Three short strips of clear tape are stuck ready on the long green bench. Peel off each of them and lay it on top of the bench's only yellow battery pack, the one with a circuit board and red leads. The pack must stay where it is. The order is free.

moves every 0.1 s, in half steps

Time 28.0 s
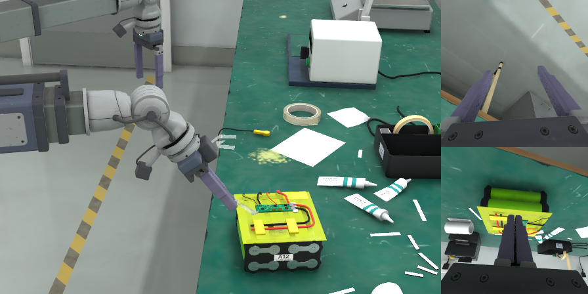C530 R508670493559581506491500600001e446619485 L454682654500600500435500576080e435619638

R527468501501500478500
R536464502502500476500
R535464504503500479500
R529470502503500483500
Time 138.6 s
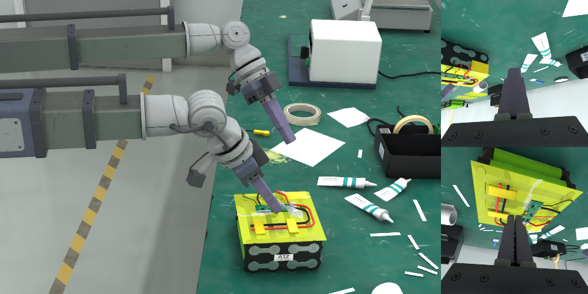C530 R527672493550585514474500597001e471619482 L539667543548576456568500573000e484619566

R491516500495500518500 L494496393500532500500
R493508501496500511500 L490496396500530500500
R496502500 L488498395500530500500
L485498397500532500500
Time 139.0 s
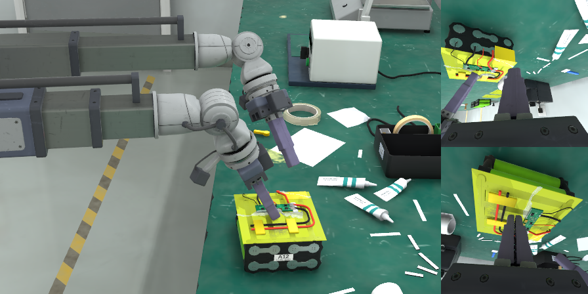C530 R526675493543590511474501597001e474619483 L537667520537576446583499556000e489619551

L483500403501530503500
L485502409503526502500
L494508430507518504500
L500512452510510506500
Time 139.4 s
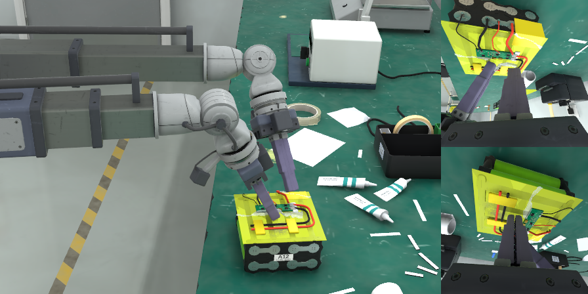C530 R526675493543590511474501597001e474619483 L535668500524578443592500539000e494619536

L505514466513504505500
L508516474513500505500
L505510482511500504500
R499498502 L503506490
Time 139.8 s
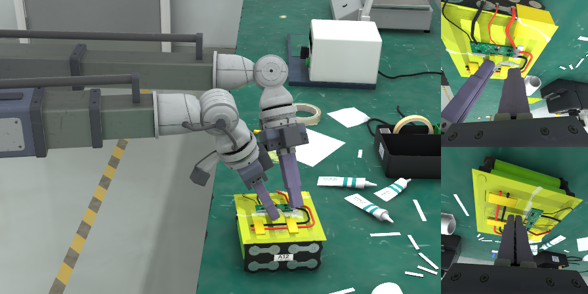C530 R526675493543590511474501597001e474619483 L536672494520584450593500537000e498619527

L500500496503500502500
L498498499502500501500
hold
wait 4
R498496503
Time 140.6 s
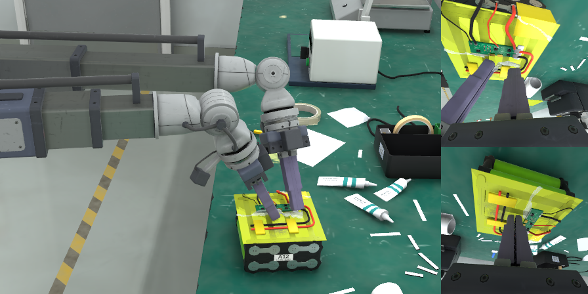C530 R526676493543590511474501597001e474619483 L537672494520585451593500537000e499619526

hold
hold
hold
R497496501501500498500
R497494501502500497511
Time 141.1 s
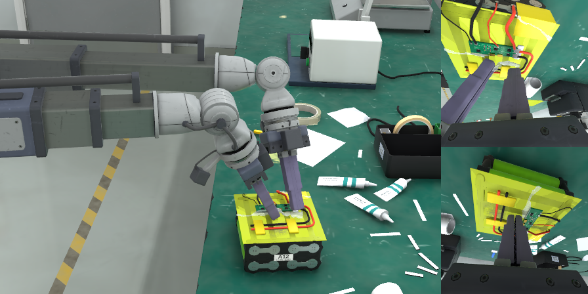C530 R526675493543590511474500597001e474619483 L537672494520585451593500537000e499619525

R497494501
hold
hold
hold
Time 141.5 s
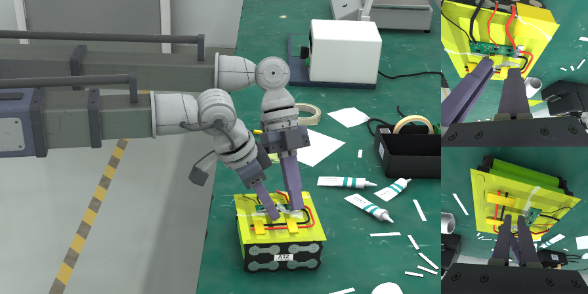C530 R526675493544589512474500597012e473619483 L537672494520585451593500537000e499619525

hold
hold
hold
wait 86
R496494500501500498500
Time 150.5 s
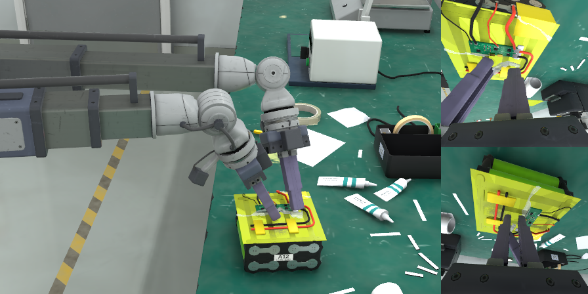C530 R526675493544589512474500597012e473619483 L537672494520585451593500537000e499619525

R491492500502500497500
R488492498503500495500
R486492497501500494500
hold
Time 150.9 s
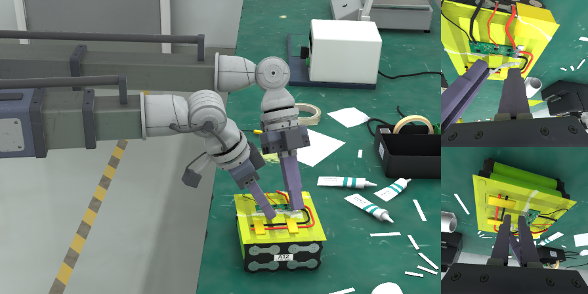C530 R524674493547587513474500597012e470619482 L537672494520585451593500537000e499619525

hold
hold
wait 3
L500498500
L502500497502502501500
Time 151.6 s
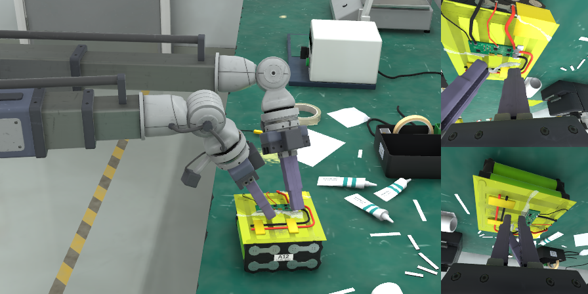C530 R524674493547587513474500597012e469619482 L537672493519585451593500537000e499619525

L505502496504504500500
L505502496504506500500
L505504496506506501500
L504506498508504502500
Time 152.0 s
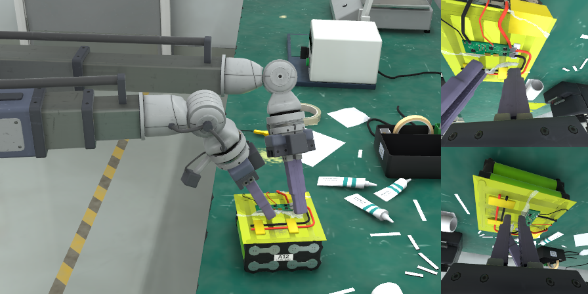C530 R524674493547587513474500597012e469619482 L538674492517587454594499533000e502619523

L501504498507502504500
L500504500505500503500
L499502502506500501500
L497502501506500501500
